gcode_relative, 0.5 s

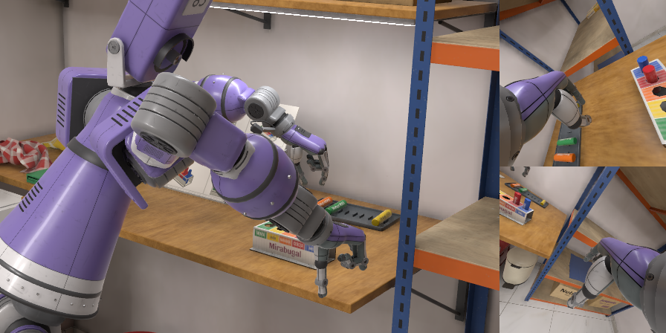R 354 -352 977, 24 6 -97, 93 26 25, 61, tips 15 -5 125, 15 98 125, 6 44 74, -10 40 66. L 566 153 994, 18 1 -98, -75 65 -14, 15, tips 15 -26 124, 16 -68 126, 6 -44 74, -10 -40 66. Base. Camera -376 -1534 1561, 40 88 -27, 91 -41 2

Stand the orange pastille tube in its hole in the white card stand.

T1 G91 G1 X0.0 Y0.0 Z0.0 A0.0 B0.0 C0.0 S60.9
T2 G91 G1 X54.9 Y90.1 Z-52.9 A21.8 B-13.9 C-12.2 S15.0
